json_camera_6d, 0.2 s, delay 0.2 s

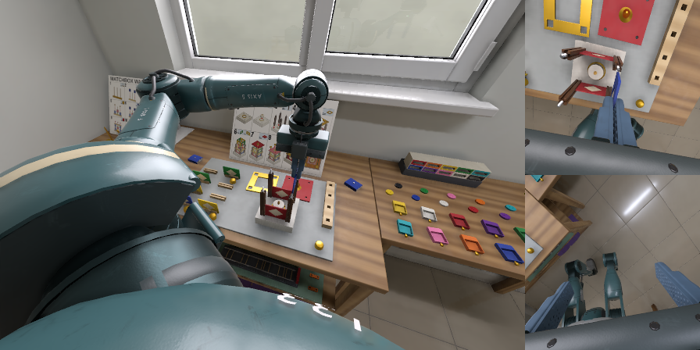R 386 122 84, 0 74 67, 66 50 -56, 110. L 91 -6 493, 0 74 67, 95 21 -23, 2. Base. Head 48 42. Camera 529, 0 -74 -67
{"right": {"position": [0.386, 0.122, 0.084], "rotation": [0.748, -0.443, 0.494, 0.664, 0.500, -0.556], "gripper": 0.110}, "left": {"position": [0.091, -0.006, 0.493], "rotation": [0.316, -0.633, 0.707, 0.949, 0.212, -0.234], "gripper": 0.002}, "base": [0.000, 0.000, 0.000], "head": [0.845, 0.732]}

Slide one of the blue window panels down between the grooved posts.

{"right": {"position": [0.386, 0.122, 0.084], "rotation": [0.748, -0.443, 0.494, 0.664, 0.500, -0.556], "gripper": 0.110}, "left": {"position": [0.090, 0.001, 0.501], "rotation": [0.316, -0.634, 0.706, 0.949, 0.212, -0.234], "gripper": 0.000}, "base": [0.000, 0.000, 0.000], "head": [0.845, 0.732]}
